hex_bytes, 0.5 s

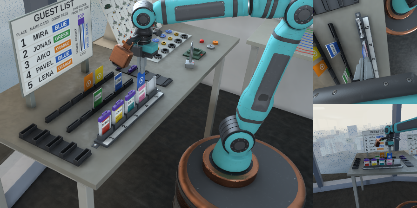R -18 716 1268, 0 100 0, 87 0 -50, 1. Camera 1666, 3 57 82, 100 -6 0

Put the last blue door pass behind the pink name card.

8027FFA2B800800800FFF
